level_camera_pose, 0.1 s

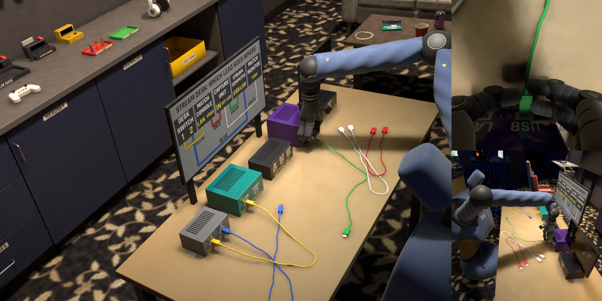R 200 1188 1735, -2 100 -7, -56 -7 -83, 8, tips 0 -18 159, 15 9 160, -15 16 160. Base. Camera 2022, -7 57 82, 99 13 0
R550797684498600493444493417008t500500500i500500500m500500500 B500500500

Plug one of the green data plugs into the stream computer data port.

R549797685498600493444493417000t500516491i500487493m500486493
